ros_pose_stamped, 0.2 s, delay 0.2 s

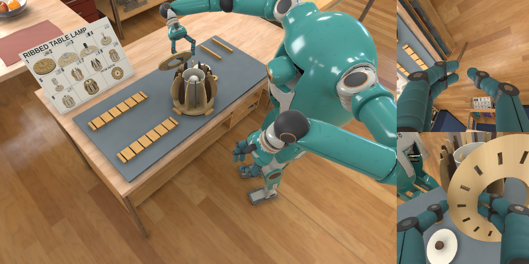R 446 -329 175, -22 84 -49, 97 15 -17, 42, tips 0 -30 145, 12 29 146, -12 29 146. L 432 338 292, 25 -21 -95, 1 98 -21, 12, tips 0 15 145, 12 -14 146, -12 -14 147. Base. Camera 660 661 953, -16 -56 -81, -97 25 2
right_pose: {position: {x: 0.4456, y: -0.3291, z: 0.1752}, orientation: {x: -0.594, y: -0.627, z: -0.267, w: 0.427}}
right_gripper: {position: 0.0417}
right_thumb: {thumb_x: 0.0000, thumb_y: -0.0296, thumb_z: 0.1448}
right_index: {index_x: 0.0115, index_y: 0.0292, index_z: 0.1464}
right_middle: {middle_x: -0.0115, middle_y: 0.0291, middle_z: 0.1462}
left_pose: {position: {x: 0.4322, y: 0.3381, z: 0.2924}, orientation: {x: -0.007, y: 0.986, z: -0.107, w: 0.126}}
left_gripper: {position: 0.0123}
left_thumb: {thumb_x: 0.0000, thumb_y: 0.0154, thumb_z: 0.1452}
left_index: {index_x: 0.0115, index_y: -0.0142, index_z: 0.1464}
left_middle: {middle_x: -0.0115, middle_y: -0.0138, middle_z: 0.1467}
base: {forward: 0.0000, left: 0.0000, turn_left: 0.000}

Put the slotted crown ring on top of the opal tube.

right_pose: {position: {x: 0.4464, y: -0.3292, z: 0.1784}, orientation: {x: -0.595, y: -0.631, z: -0.264, w: 0.423}}
right_gripper: {position: 0.0272}
right_thumb: {thumb_x: 0.0000, thumb_y: -0.0140, thumb_z: 0.1403}
right_index: {index_x: 0.0115, index_y: 0.0165, index_z: 0.1435}
right_middle: {middle_x: -0.0115, middle_y: 0.0170, middle_z: 0.1434}
left_pose: {position: {x: 0.4323, y: 0.3381, z: 0.2922}, orientation: {x: -0.007, y: 0.986, z: -0.107, w: 0.126}}
left_gripper: {position: 0.0124}
left_thumb: {thumb_x: 0.0000, thumb_y: 0.0159, thumb_z: 0.1452}
left_index: {index_x: 0.0115, index_y: -0.0148, index_z: 0.1465}
left_middle: {middle_x: -0.0115, middle_y: -0.0132, middle_z: 0.1468}
base: {forward: -0.0001, left: 0.0001, turn_left: 0.000}
